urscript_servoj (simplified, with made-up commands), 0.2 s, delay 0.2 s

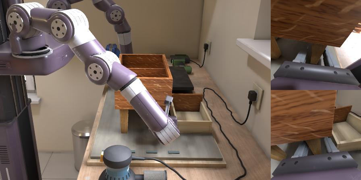R joints 24 92 31 13 -119 -91 -141, 509 -171 81, 1 95 -32, 100 -1 1, 52. L joints 15 60 63 49 -107 -75 -173, 374 58 81, -1 -95 -30, -100 1 0, 52. Torso joints 906. Base. Camera 412 -1089 589, 0 92 -39, 100 0 1
right: servoj([0.4128, 1.6099, 0.5420, 0.2277, -2.0817, -1.5916, -2.4689])
right: rq_move(113)
left: servoj([0.2553, 1.0460, 1.1026, 0.8553, -1.8700, -1.3050, -3.0115])
left: rq_move(115)
set_torso([0.906])
set_base([0.000, 0.000, 0.0000])

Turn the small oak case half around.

right: servoj([0.4665, 1.5965, 0.4720, 0.2943, -2.1563, -1.5898, -2.4750])
left: servoj([0.3410, 1.0177, 1.0634, 0.9068, -1.9677, -1.2770, -2.8147])
set_torso([0.913])
